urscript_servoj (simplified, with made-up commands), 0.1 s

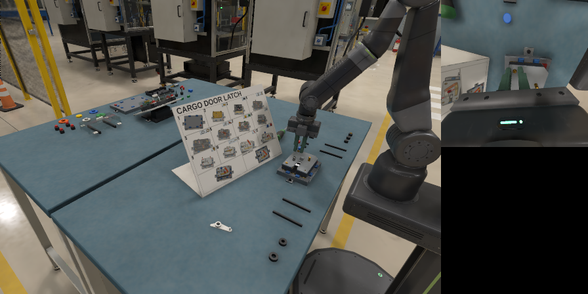R joints -19 25 117 0 38 99, 384 43 59, 0 0 -100, -99 -16 0, 14. Torso joints 487. Base. Camera 141 887 553, 51 -69 -52, -80 -60 2
servoj([-0.3303, 0.4410, 2.0412, 0.0012, 0.6581, 1.7345])
rq_move(223)
set_torso([0.487])
set_base([0.000, 0.000, 0.0000])

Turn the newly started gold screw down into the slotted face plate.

servoj([-0.3321, 0.4385, 2.0423, 0.0011, 0.6606, 1.2654])
